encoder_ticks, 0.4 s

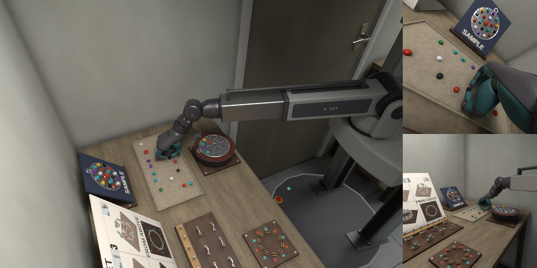R joints 17 84 193 17 -51 -29, 799 -173 6, 0 0 -100, 100 8 0, 2, tips 17 32 104, 18 63 105, 6 35 85, -9 30 77, -18 31 69. Torso joints 592. Base. Camera 882 548 828, -21 -69 -69, -96 29 0
2243,3009,193,2239,1470,1723,2,17,32,104,18,63,105,6,35,85,-9,30,77,-18,31,69,592,0,0,2048

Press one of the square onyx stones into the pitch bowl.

2246,3015,194,2239,1463,1722,2,17,32,104,19,63,105,6,36,87,-8,31,78,-18,32,71,592,0,0,2048
